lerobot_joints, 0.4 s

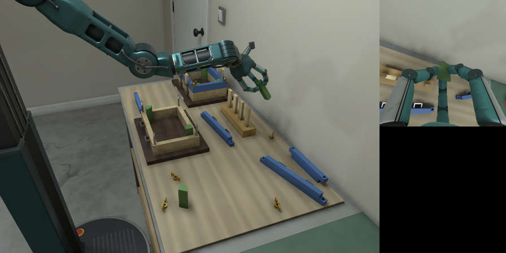R joints 9 42 56 47 -63 64, 766 -27 235, 70 -8 -71, -14 -99 -2, 17, tips 0 -16 151, 17 10 152, -13 7 150. Torso joints 836. Base. Camera 216 -878 709, 25 79 -56, 95 -31 -2
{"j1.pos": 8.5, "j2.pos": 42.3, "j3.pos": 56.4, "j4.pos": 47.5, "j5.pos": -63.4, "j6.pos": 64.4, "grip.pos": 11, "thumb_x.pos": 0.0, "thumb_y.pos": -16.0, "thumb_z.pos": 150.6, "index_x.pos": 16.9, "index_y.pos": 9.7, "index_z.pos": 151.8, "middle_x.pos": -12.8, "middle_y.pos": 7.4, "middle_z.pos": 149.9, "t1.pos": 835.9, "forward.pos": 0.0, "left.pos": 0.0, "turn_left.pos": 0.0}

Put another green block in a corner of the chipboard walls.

{"j1.pos": 8.4, "j2.pos": 34.0, "j3.pos": 70.5, "j4.pos": 35.8, "j5.pos": -72.9, "j6.pos": 48.2, "grip.pos": 1, "thumb_x.pos": 2.0, "thumb_y.pos": 8.0, "thumb_z.pos": 135.6, "index_x.pos": -16.1, "index_y.pos": -14.3, "index_z.pos": 121.8, "middle_x.pos": 10.2, "middle_y.pos": -1.6, "middle_z.pos": 134.9, "t1.pos": 835.9, "forward.pos": 0.0, "left.pos": 0.0, "turn_left.pos": 0.0}
